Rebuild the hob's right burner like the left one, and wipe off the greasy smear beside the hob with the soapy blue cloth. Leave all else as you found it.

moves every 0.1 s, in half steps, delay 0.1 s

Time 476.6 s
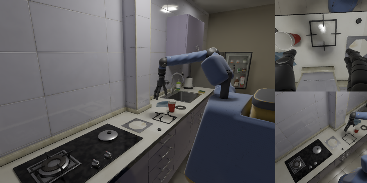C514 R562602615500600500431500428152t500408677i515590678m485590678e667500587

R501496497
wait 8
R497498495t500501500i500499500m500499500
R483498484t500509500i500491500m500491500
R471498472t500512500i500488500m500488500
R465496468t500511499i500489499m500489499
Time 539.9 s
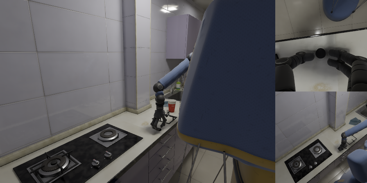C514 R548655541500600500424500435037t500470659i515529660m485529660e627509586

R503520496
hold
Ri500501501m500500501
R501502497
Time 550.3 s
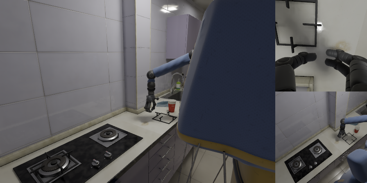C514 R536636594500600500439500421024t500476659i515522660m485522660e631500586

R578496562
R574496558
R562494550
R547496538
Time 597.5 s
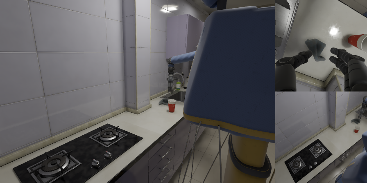C514 R604609700500600500473500404056t500460677i515539678m485539679e671495618

hold
hold
hold
hold
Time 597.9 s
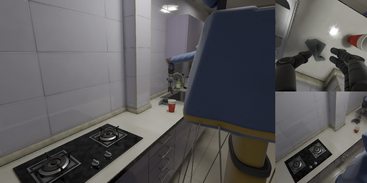C514 R604609700500600500473500404056t500460677i515539678m485539679e671495618

done
